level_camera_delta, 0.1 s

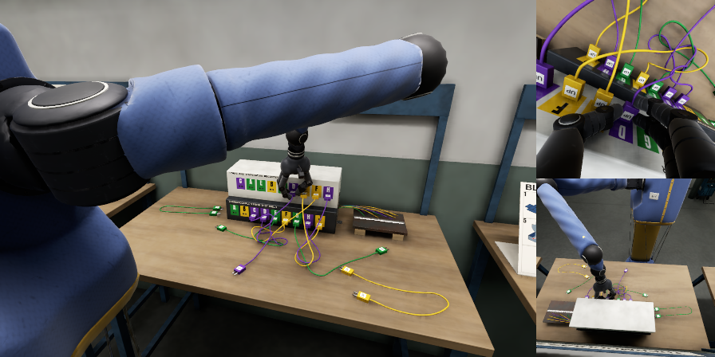R 95 502 1073, 0 96 28, -99 4 -13, 14, tips 0 -15 173, 15 21 177, -15 22 178. Base. Camera 667, -1 38 92, 100 2 0

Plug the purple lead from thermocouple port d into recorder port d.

R504501510499496502486t500520490i500476491m500474489 B500500500
